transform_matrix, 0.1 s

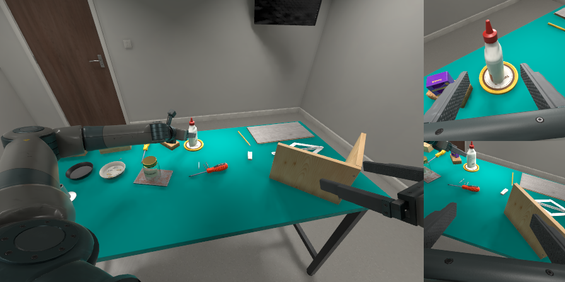R 544 -41 347, 49 71 -50, 83 -55 3, 128. L 696 605 141, 80 25 -54, 30 -95 0, 88. Camera 128 51 652, 67 46 -58, 56 -83 0
right matrix: 0.251 0.834 0.492 0.544 0.431 -0.551 0.715 -0.041 0.867 0.032 -0.497 0.347; gripper: 0.128
left matrix: 0.518 0.297 0.802 0.696 0.163 -0.955 0.249 0.605 0.840 0.002 -0.543 0.141; gripper: 0.088

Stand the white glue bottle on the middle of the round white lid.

done
